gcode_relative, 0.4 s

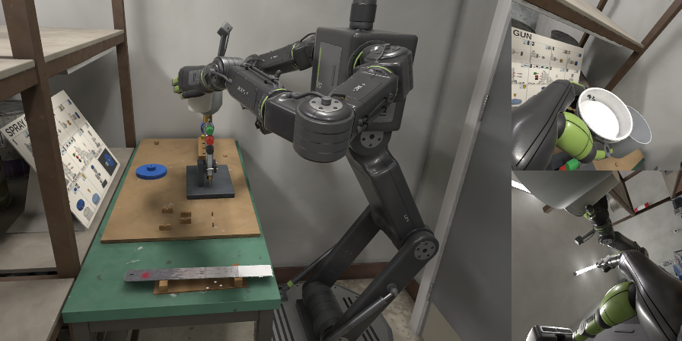R 246 -76 346, -21 31 93, 63 77 -12, 96, tips 15 -12 123, 23 105 124, 6 107 125, -10 40 66, -21 39 59. L 443 -28 341, -24 -89 -38, -97 26 0, 67, tips 14 -9 124, 20 -92 126, 4 -91 125, -12 -90 122, -27 -87 109. Base. Camera 477 998 534, -17 -90 -40, -98 17 4

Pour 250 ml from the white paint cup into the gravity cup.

T2 G91 G1 X-0.4 Y1.7 Z-1.2 A1.1 B-0.1 C0.0 S52.4
